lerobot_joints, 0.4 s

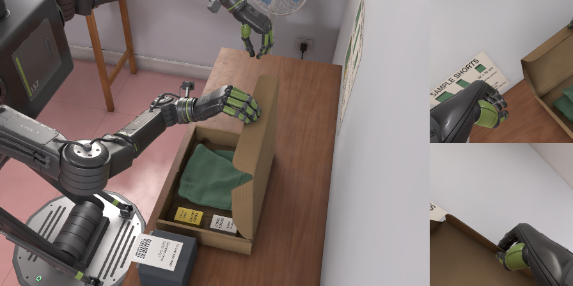R joints 82 14 -105 92 -28 -86 108, 633 18 310, 94 1 -34, 34 1 94, 0, tips 15 42 123, 20 55 125, 4 55 126, -13 55 122, -28 54 110. L joints 73 54 -55 93 64 -73 31, 588 287 283, 8 -8 -99, -99 8 -8, 4, tips 15 -37 124, 21 -56 125, 4 -57 125, -12 -57 122, -28 -59 109. Torso joints 410. Base. Camera 734 -757 1041, -17 66 -73, 97 25 0
{"right_j1.pos": 82.3, "right_j2.pos": 13.6, "right_j3.pos": -104.7, "right_j4.pos": 92.0, "right_j5.pos": -27.8, "right_j6.pos": -85.6, "right_j7.pos": 108.2, "right_grip.pos": 0, "right_thumb_x.pos": 15.0, "right_thumb_y.pos": 42.4, "right_thumb_z.pos": 122.6, "right_index_x.pos": 19.5, "right_index_y.pos": 54.9, "right_index_z.pos": 125.0, "right_middle_x.pos": 4.0, "right_middle_y.pos": 55.3, "right_middle_z.pos": 125.5, "right_ring_x.pos": -13.5, "right_ring_y.pos": 54.8, "right_ring_z.pos": 122.0, "right_little_x.pos": -28.1, "right_little_y.pos": 53.6, "right_little_z.pos": 109.6, "left_j1.pos": 73.4, "left_j2.pos": 53.8, "left_j3.pos": -55.0, "left_j4.pos": 93.5, "left_j5.pos": 63.7, "left_j6.pos": -73.3, "left_j7.pos": 30.9, "left_grip.pos": 4, "left_thumb_x.pos": 15.1, "left_thumb_y.pos": -37.5, "left_thumb_z.pos": 124.4, "left_index_x.pos": 21.0, "left_index_y.pos": -56.2, "left_index_z.pos": 125.2, "left_middle_x.pos": 3.7, "left_middle_y.pos": -56.6, "left_middle_z.pos": 125.0, "left_ring_x.pos": -12.3, "left_ring_y.pos": -57.0, "left_ring_z.pos": 121.8, "left_little_x.pos": -27.7, "left_little_y.pos": -58.8, "left_little_z.pos": 109.0, "t1.pos": 410.1, "forward.pos": 0.0, "left.pos": 0.0, "turn_left.pos": 0.0}

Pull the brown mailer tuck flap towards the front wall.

{"right_j1.pos": 82.1, "right_j2.pos": 13.6, "right_j3.pos": -105.0, "right_j4.pos": 92.0, "right_j5.pos": -26.7, "right_j6.pos": -85.4, "right_j7.pos": 108.5, "right_grip.pos": 0, "right_thumb_x.pos": 15.0, "right_thumb_y.pos": 43.4, "right_thumb_z.pos": 122.7, "right_index_x.pos": 19.5, "right_index_y.pos": 53.9, "right_index_z.pos": 125.0, "right_middle_x.pos": 4.0, "right_middle_y.pos": 54.3, "right_middle_z.pos": 125.5, "right_ring_x.pos": -13.3, "right_ring_y.pos": 53.9, "right_ring_z.pos": 122.0, "right_little_x.pos": -27.5, "right_little_y.pos": 52.5, "right_little_z.pos": 109.3, "left_j1.pos": 73.5, "left_j2.pos": 53.7, "left_j3.pos": -55.0, "left_j4.pos": 93.3, "left_j5.pos": 63.7, "left_j6.pos": -73.4, "left_j7.pos": 30.8, "left_grip.pos": 4, "left_thumb_x.pos": 15.2, "left_thumb_y.pos": -37.7, "left_thumb_z.pos": 123.8, "left_index_x.pos": 21.7, "left_index_y.pos": -56.5, "left_index_z.pos": 125.4, "left_middle_x.pos": 3.9, "left_middle_y.pos": -57.4, "left_middle_z.pos": 125.3, "left_ring_x.pos": -12.3, "left_ring_y.pos": -56.9, "left_ring_z.pos": 121.8, "left_little_x.pos": -27.6, "left_little_y.pos": -58.8, "left_little_z.pos": 109.0, "t1.pos": 409.8, "forward.pos": -0.2, "left.pos": 0.0, "turn_left.pos": 0.0}
